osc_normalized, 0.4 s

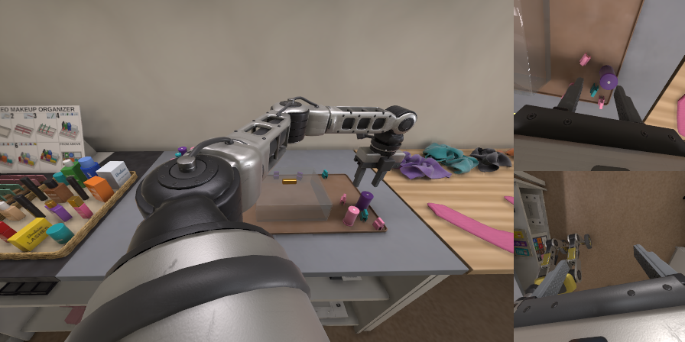R 281 -412 1223, 0 0 -100, 0 -100 0, 110. L 547 379 915, 0 1 -100, 95 -31 0, 53. Base. Head 71 36. Camera 68 83 1273, 26 77 -58, 95 -32 0

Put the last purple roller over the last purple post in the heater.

[0.000, 0.000, 0.000, 0.000, 0.000, 0.000, -1.00, 0.093, -0.058, -0.088, -0.003, 0.011, 0.003, 0.04, 0.000, 0.000, 0.000, 0.000, 0.000]
